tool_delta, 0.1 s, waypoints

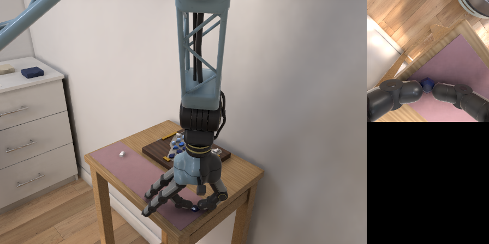R 47 559 568, 0 100 0, -100 0 0, 11, tips 0 -19 158, 30 121 160, 0 15 160, -30 121 160. Camera 1449, 2 48 88, 100 -3 0

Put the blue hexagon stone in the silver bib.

R499499501500500500498t500501499i500495504m500499500r500495504
